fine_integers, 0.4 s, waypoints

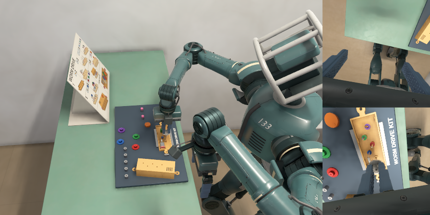R 393 -211 87, 0 0 -100, -100 -1 0, 11. L 359 208 327, 0 0 -100, 0 -100 0, 110. Base. Camera 544 720 1047, -10 -74 -66, -99 11 2
39259,-21064,8704,22271,-22125,52,1128,35898,20777,32672,31409,-6,-5,11000,0,0,0

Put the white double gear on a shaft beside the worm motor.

39274,-21027,8096,22271,-22135,54,0,35903,20777,32656,31412,-5,-4,11000,-12,-15,0
